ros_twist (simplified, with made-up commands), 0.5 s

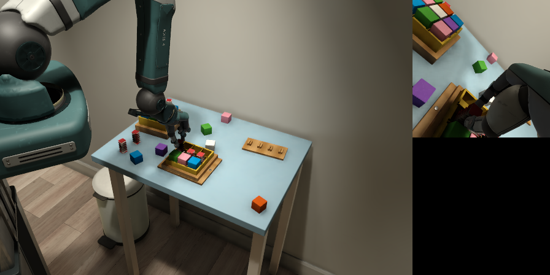R 427 197 84, 7 -5 -100, 84 54 3, 9, tips 16 29 125, 15 61 126, 7 44 69. Base. Camera 103 -634 743, 36 72 -59, 90 -44 2

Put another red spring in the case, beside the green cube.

twist: {linear: {x: 0.004, y: 0.003, z: -0.051}, angular: {x: 0.00, y: 0.00, z: 0.00}}
gripper: {position: 0.006}
thumb: {thumb_x: -0.001, thumb_y: -0.005, thumb_z: 0.000}
index: {index_x: -0.001, index_y: 0.004, index_z: 0.002}
middle: {middle_x: -0.002, middle_y: 0.000, middle_z: 0.001}
cmd_vel: {linear: {x: 0.000, y: 0.000}, angular: {z: 0.000}}
